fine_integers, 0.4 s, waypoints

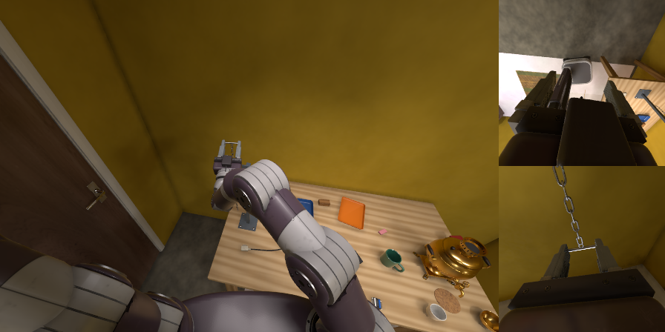R 601 80 1419, 96 -7 26, 7 100 2, 49. L 128 499 1246, 0 0 -100, 96 -28 0, 94. Base. Camera 28 10 1865, 72 0 -70, 1 -100 0
60141,7951,141893,575,13063,-447,4902,12838,49873,124642,25162,18775,-52,9400,0,0,0

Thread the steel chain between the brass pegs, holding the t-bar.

60182,8133,133611,1332,13571,-1514,3813,12757,49836,124656,25157,18771,-60,9400,-31,37,7
